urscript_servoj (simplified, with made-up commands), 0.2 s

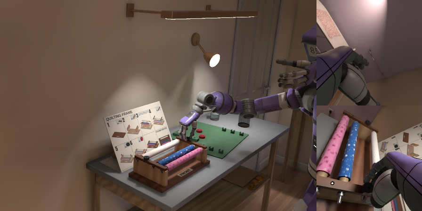R joints 68 35 -38 77 56 -73 -3, 608 -214 119, 0 0 -100, 90 44 -1, 19, tips 15 30 124, 24 64 125, 6 65 124, -10 40 62. L joints 34 123 24 132 -112 69 1, 407 301 590, 96 -27 0, -26 -93 28, 96, tips 15 12 123, 21 -106 124, 4 -106 125, -13 -107 122. Torso joints 516. Base. Camera 917 1402 805, -9 -95 -30, -100 8 4
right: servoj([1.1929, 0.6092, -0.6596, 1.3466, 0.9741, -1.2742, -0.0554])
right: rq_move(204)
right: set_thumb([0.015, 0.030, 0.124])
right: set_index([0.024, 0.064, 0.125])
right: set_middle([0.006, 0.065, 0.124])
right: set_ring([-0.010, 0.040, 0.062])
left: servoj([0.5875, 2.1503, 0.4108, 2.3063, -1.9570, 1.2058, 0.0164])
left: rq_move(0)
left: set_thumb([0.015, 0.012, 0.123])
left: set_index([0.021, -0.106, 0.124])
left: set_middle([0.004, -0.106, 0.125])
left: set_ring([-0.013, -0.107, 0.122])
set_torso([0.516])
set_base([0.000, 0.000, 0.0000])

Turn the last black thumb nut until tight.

right: servoj([1.1616, 0.5852, -0.6783, 1.4690, 0.6713, -1.3632, 0.4481])
right: rq_move(243)
right: set_thumb([0.016, 0.041, 0.121])
right: set_index([0.023, 0.057, 0.123])
right: set_middle([0.006, 0.060, 0.122])
right: set_ring([-0.010, 0.040, 0.059])
left: servoj([0.5862, 2.1512, 0.4110, 2.3070, -1.9573, 1.2061, 0.0178])
set_base([0.000, 0.000, -0.0002])
